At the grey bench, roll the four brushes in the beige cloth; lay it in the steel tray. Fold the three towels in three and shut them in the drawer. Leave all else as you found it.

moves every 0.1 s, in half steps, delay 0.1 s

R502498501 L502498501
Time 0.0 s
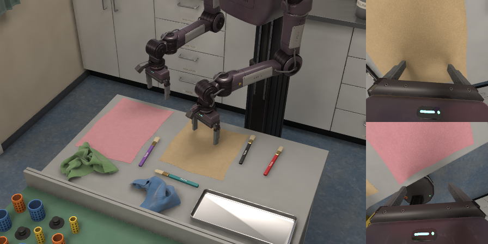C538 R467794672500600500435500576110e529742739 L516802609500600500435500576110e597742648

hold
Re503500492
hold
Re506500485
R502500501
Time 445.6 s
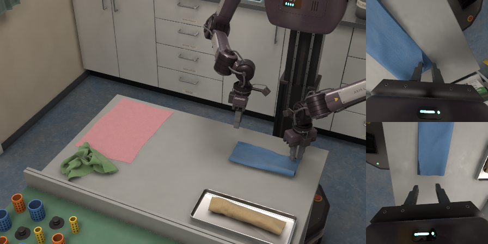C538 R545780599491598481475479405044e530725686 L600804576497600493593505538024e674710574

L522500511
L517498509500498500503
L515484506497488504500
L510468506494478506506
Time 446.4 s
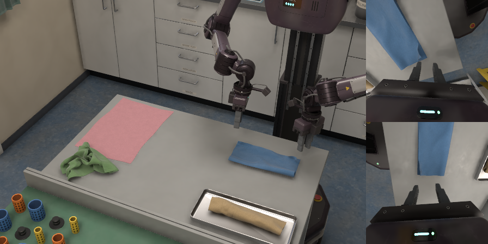C538 R545780599491598481475479405044e530725686 L605792578493599487582513556030e684707576

hold
hold
hold
hold
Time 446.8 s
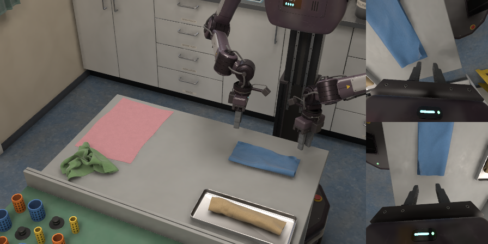C538 R545780599491598481475479405044e530725686 L605792578493599487582513556030e685707576

hold
B500495500
B500485500
B500474500
B500465500
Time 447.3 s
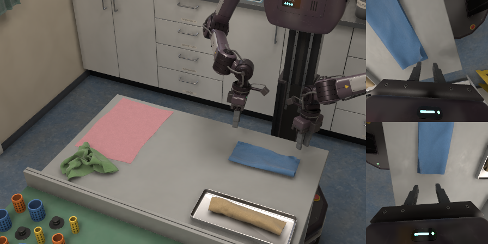C538 R543780600490598481475479405044e527725687 L603792579493599487582513556030e682707577

B500456500
B500449499
B500445499
B500442500
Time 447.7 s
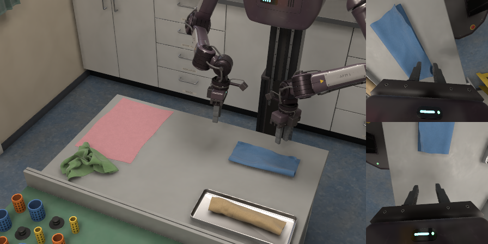C538 R523780609491598481475479405044e510725695 L583792588493599487582513556030e665707585

B500440500
B500440500
R499500503 B500443500
B500447500
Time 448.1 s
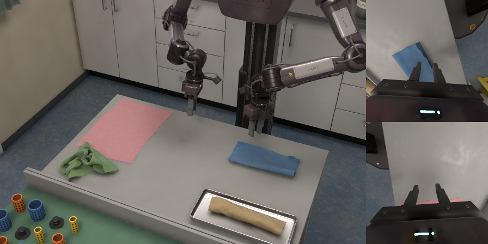C538 R499780620491598481475479405044e487725706 L560792599493599487582513556030e642707596

B500453499
B500460499
B500468500
B500478500
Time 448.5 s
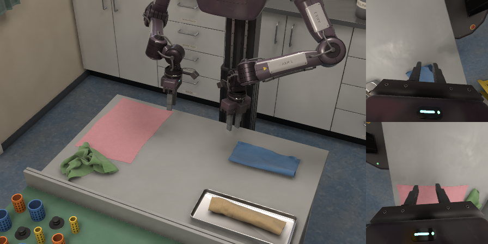C538 R481781629491598481475479406044e468725715 L541792608494599487582513556030e622707605

B500489500
hold
hold
hold
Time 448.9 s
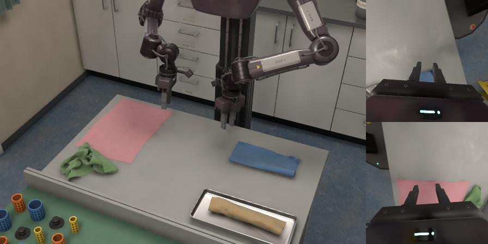C538 R477781630491598481475479406044e462725718 L537792609494599487582513556030e617707607

hold
hold
hold
B502493500
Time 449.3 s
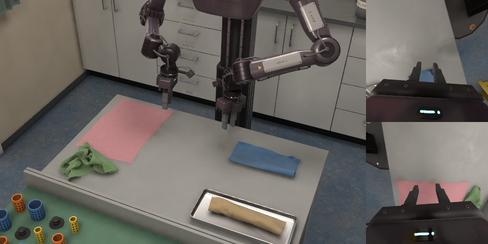C538 R478781630491598481475479406044e462725718 L538792609493599487582513556030e617707607

B506481500
B511467500
B514456500
B516449500
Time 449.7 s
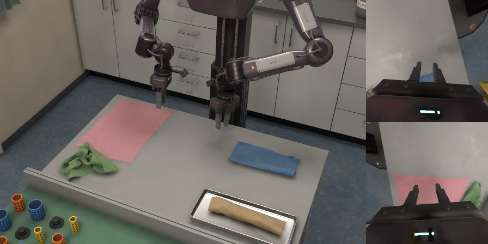C538 R469780631490598481475479405044e454725719 L529792610493599487582513556030e609707608

B518446500
B518446500
B516450500
B513458500
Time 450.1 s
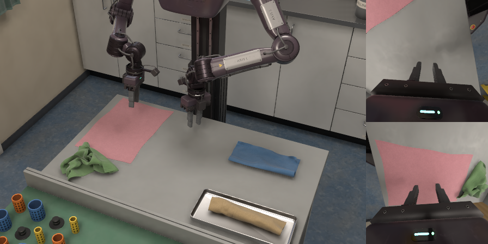C538 R442781634491598481475479406044e430725722 L502792613494599487582513556030e585707611

B510469500
B506481500
hold
hold
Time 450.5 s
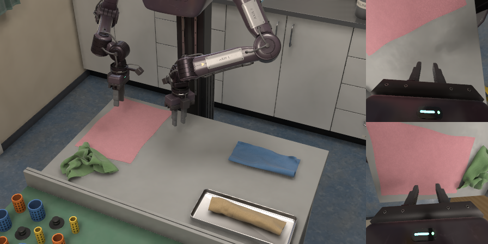C538 R429781636491598481475479406044e415725724 L489792615494599487582512556030e570707613

hold
hold
hold
hold
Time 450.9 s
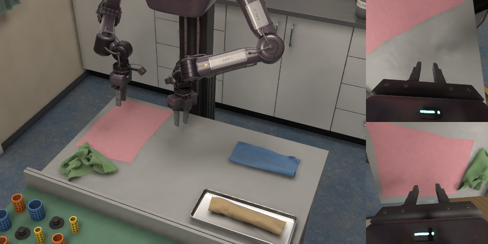C538 R431780636491598481475479406044e415725724 L492792615493599487582513556030e570707613

hold
hold
hold
R498488492499514498500e548516496 L498484492497488504500
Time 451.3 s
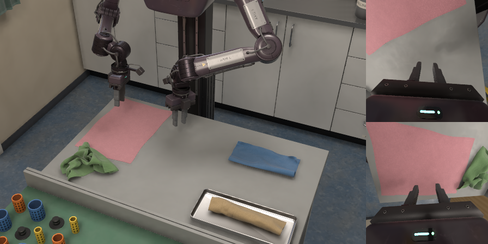C538 R430781636491598481475479406044e415725724 L490792615493599487582513556030e570707613

R488476484497526495497e595526493 L488468484498476508500
R488474482496532493500e605522487 L484462479498472508500
R486476483497532495500e585514484 L484464479498470508503
R484476484497532495500e566508484 L479466479498470508500
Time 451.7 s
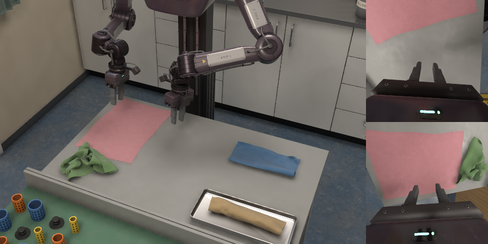C538 R428776632491598481456479413044e431729722 L488785611491598484570518569030e569707613

R484476484497532495500e548502483 L478468478498472508500
R484478484497532495497e535502480 L476468477498472508500
R484478484497532495496 L476470477498472508500
R483480482497532495500 L474472478498472508500e474498487
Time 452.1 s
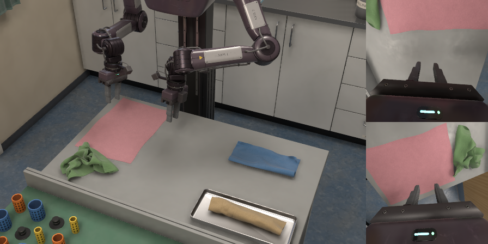C538 R425772629491598481436480426037e444730719 L483778606488597480552523582033e566708613

R484482484497530495500 L474474478498474508500e474490478
R490490490498518497500 L485484485497482504500e481492483
R496496497e490502506 L496494497498494501500e492498493
Re484502516
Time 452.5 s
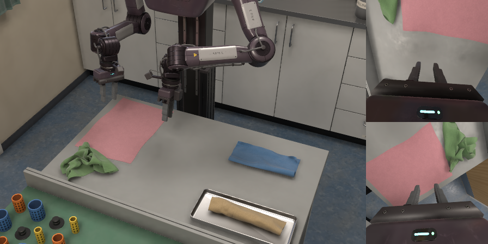C538 R422769625491598481423482439037e448730714 L479774602488596477537526589033e562707610

R497494499497510499500 L493492495499492503500e491496491
R490490490498522497500 L480484484498480505500e478488480
R489492488498520497500e496502489 L481486483498482505500e479488482
R493496492e490502503 L491494491499492503500
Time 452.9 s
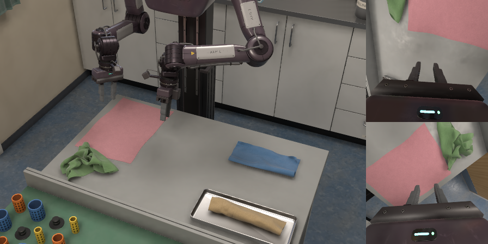C538 R420768624491598481417482447037e446730715 L476772600487596475528528592033e559706608

R498498501e489500509
R498496501499506498497e489500504 L496494500498494501500
R492494493498520497500 L484488488498482505500e481490486
R485492485497528495500 L473486476500476509500e475480475
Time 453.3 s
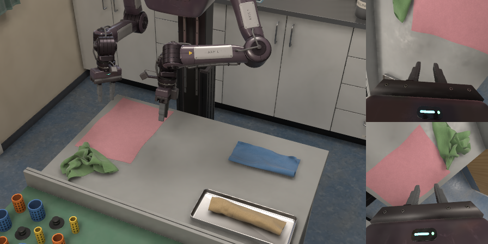C538 R419767623491598481414483452037e444730717 L475772598487596474523529593033e558706607

R479494479497532495500 L466486468504476511500e481476474
R481494478497532495500 L465486469508476514500e488480482
R482494480496532493500 L463486470509476516500e490490490
R482494485496532493500 L462486473509478516500e486498496
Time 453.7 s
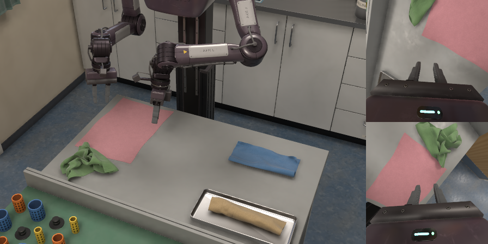C538 R415766618491598482404486474034e442731713 L467769591483595475502526596033e554701602

R482492485497532495500 L460486474509478516500e485502497
R480494484497532495500 L457486472507476517500
R478496480497532495500 L455488468509476516500
R478496480497532495500 L454490466509478516500
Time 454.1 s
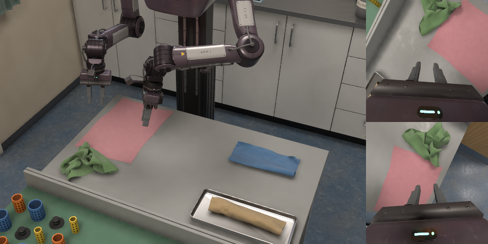C538 R411765614491598481401490495034e441731708 L459767585477595477485520597033e550702601

R479494482497530495500 L450492468509478516500
R480496481496530493500 L449490467508476514500
R480496481496532493500 L449490467506478515500
R479496482497532495500 L447492467507478517500
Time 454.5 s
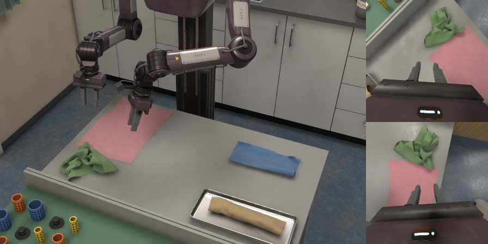C538 R407764609491598482402495519034e439731703 L448765577471593479466511594033e544702601

R477498483497532495500 L447496467509476516500
R482498485496526497500 L457496472507480512500
R492498493497512499500 L479498487
hold
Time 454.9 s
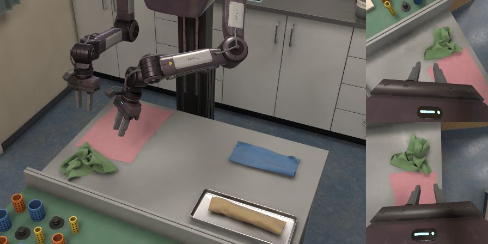C538 R402764605491598481409499542034e436731699 L436764570464591479450500587033e537703602

hold
R504498503500500500500
hold
hold
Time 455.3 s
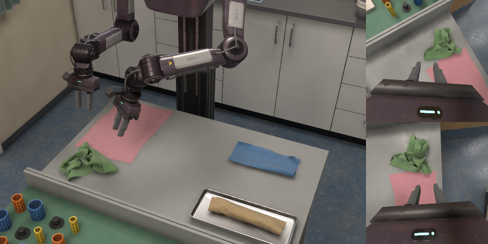C538 R402764605491598481409500542034e436730699 L437764570464591479450500587033e536703602

hold
R501500502
hold
hold
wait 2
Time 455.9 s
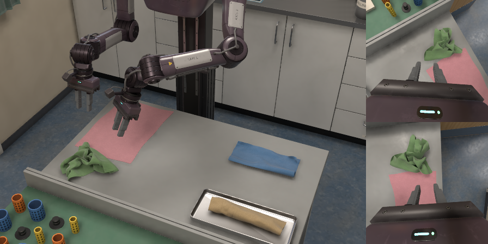C538 R402764605491598481409500542034e436730699 L437764570464591479450500587033e536703602

R501506502e499506494 L501506502e497512504
R501522502e499522494 L501522502e497528504
R501536502e497536495 L502538503e497540502
R501546502e496542497 L501548502e498542501
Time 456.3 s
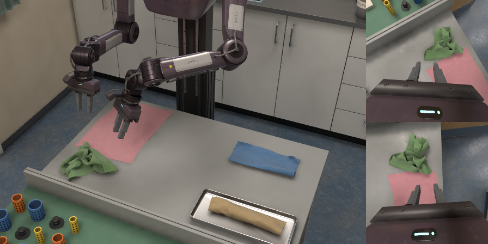C538 R402768605491598481409500542034e436733699 L437768570464591479450500587033e536706602

R501550502e496540497 L501550502e498542501
R501546502e498540497 L501544502e498540501
R501538502e497540495 L501536502e497540499
R501536502e497540495 L501536502e497540499
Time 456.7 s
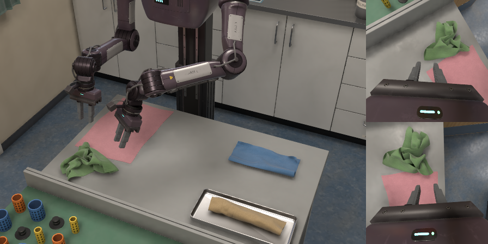C538 R402778605491598481409500542034e436742699 L437778570464591479450500587033e536715603

R501532502e498540492 L501532502e496538497
R501518502e500532491 L501518502e496528497
hold
hold
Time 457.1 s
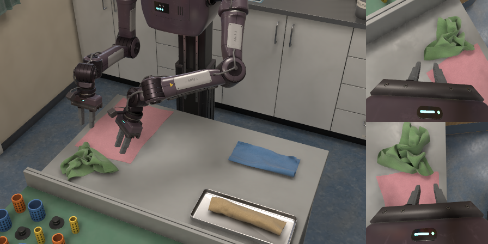C538 R402784605491598481409500542034e436750699 L436784569464591479450500587033e536723602

hold
hold
hold
R491510505489492504497
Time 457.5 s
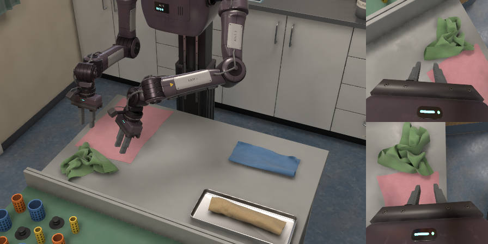C538 R402784605491598481409500542034e436750699 L437784570464591479450500587033e536723602

R484518509478484505496
R484520512473482506500
R484520509473484506500
R487522505474484507500
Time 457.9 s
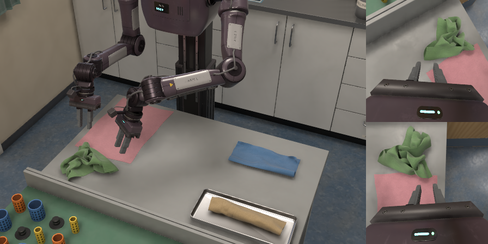C538 R398788606490593465405502532030e441751705 L436784570464591479450500587033e536723602

R489522504473482508496
R490524503473482508500
R492524502474482507500
R496522500473482506500
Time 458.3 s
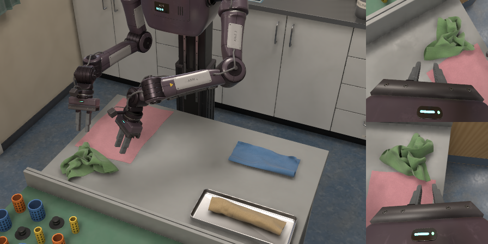C538 R396793607491584446402502519026e448750711 L437784570464591479450500587033e536723602

R497524499473484506497
R500526496478486505500
R500528491483488503500
R501526486485490502500
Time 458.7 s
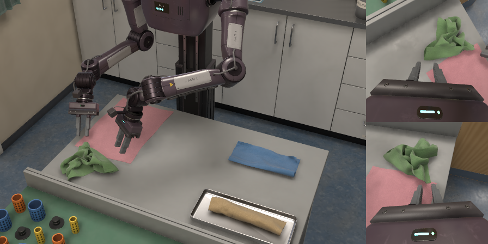C538 R395799606495573432400500507023e449750714 L437784570464591479450500587033e536723602

R501522481487492501500
R502514483491496500500
R502506483496498500500
R504500482
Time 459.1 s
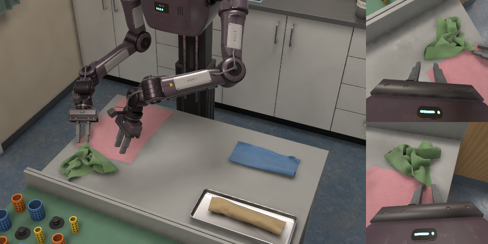C538 R395803602499567426400500502023e446750713 L436784570464591479450500587033e536723602

R502498483
R502498483
R502498483
R501498490
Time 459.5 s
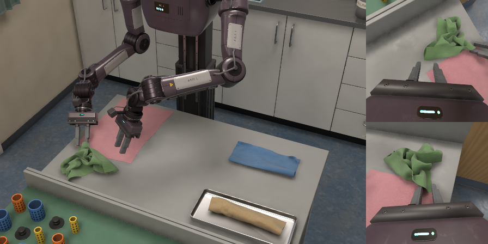C538 R395804597499567425400500502023e445751710 L436784570464591479450500587033e536723602

hold
R501498502500500500497
R501498502500500500509
hold
hold
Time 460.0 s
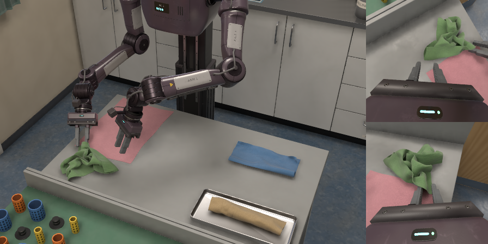C538 R395803597499567426400500502020e445751709 L436784570464591479450500587033e536723602

hold
hold
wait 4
R504498503
hold
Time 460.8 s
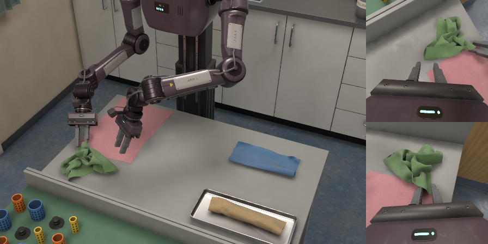C538 R395803596499567426400500502022e445751709 L436784570464591479450500587033e536723602

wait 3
R501498502500500500492
R501498502500500500487
hold
R500498500501500502478
hold
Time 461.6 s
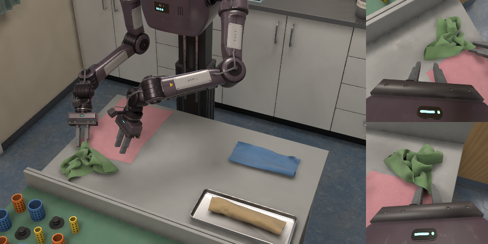C538 R395803597499567426400501502012e445751709 L436784570464591479450500587033e536723602

hold
hold
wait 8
R503470498500502500500 L519490501496492509500
R506442494498504501500 L534480499491484517500
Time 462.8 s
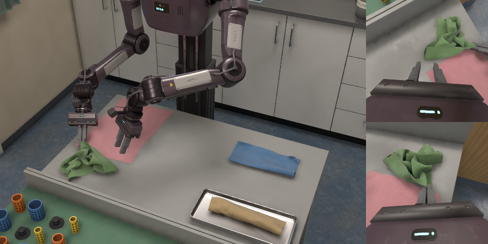C538 R395803596499567426400500502002e445751709 L437784570463590478450500586033e536723602

R512430493498506501500 L540478498489482518500
R514432492497506499500 L536480498489484518500
R510434485497506499500 L533486498488490516500
R505436481498506501500 L528490496486494517500
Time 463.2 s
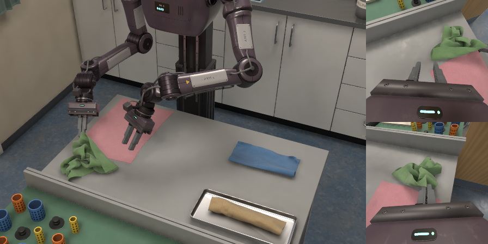C538 R397788594495566425400500506002e448750709 L445780569455583466439500579033e551726605

R506436478498506501500 L526492497486494517500
R510438476496506500500 L528490496486496517500
R510438474496506500500 L526490497485496515500
R509436472496506500500 L524492498485496515500
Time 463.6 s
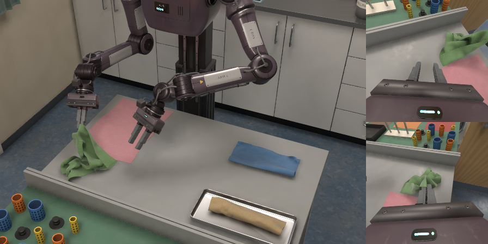C538 R399775589492565424401500511002e449750707 L451778568447573457436500577033e565724608

R508436473496506500500 L520492498486496517500
R507438476 L517492497486494517497
R504436479497506502500 L514492501486494517500
R505436484496506500500 L511490503486496517500
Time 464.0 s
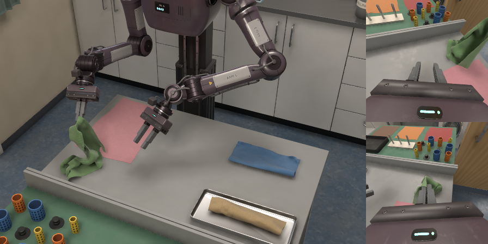C538 R401763583489563423401500514002e448750702 L455777567442563449434500575033e573722611

R505434488496504500500 L506490503487500514500e515496506
R504434491496502500500 L505490504488506516500e513492502
R503434494494502501500 L503490505490512515500
R502434495494502501500e484498475 L501492506490518515500
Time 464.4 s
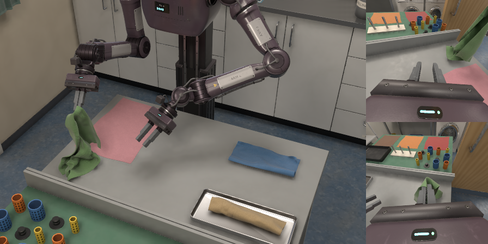C538 R402747580486560421401500517002e446750697 L456775568433549444435499576030e578721613

R503432496494500501500e484496472 L499492507490520515500
R501436497494500501500e485496469 L499492507492518514500
R502462499496500500500e475498484 L499494507
R500486500e462502498
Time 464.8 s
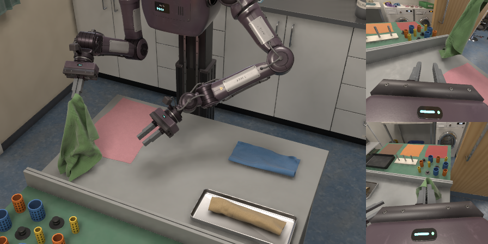C538 R402734578486557419402500518002e444749692 L456773568423539451445498584030e581719614

Re457500506
R497498504e456500504 L497498504498502501500
R499476503497500499500e477496488 L497494504496508505500
R502450499496500500500 L498492505494514510500
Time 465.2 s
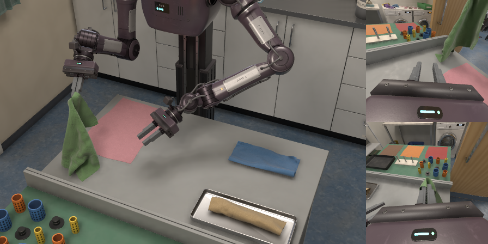C538 R402732578485556418402500518002e435749693 L456773569421538452448498585030e581719614

R503432498494500501500 L497490506492516514500
R503432498494500501500e515486448 L496492509492518514500
R502454499e494490464 L496494509494512510500
R499482503498500501500e473496485
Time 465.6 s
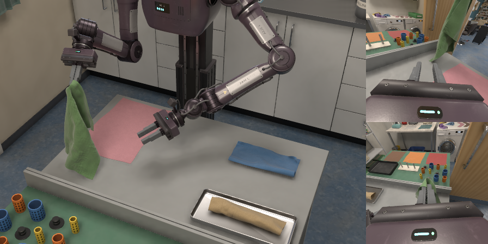C538 R403719577485552416402500517002e439747684 L456772570412527460458498591030e582718614

R496496505e461498499
Re459496500
R499480503497500499500 L496494505497506504500
R501454502496500500500e517482452 L492492507493514508500
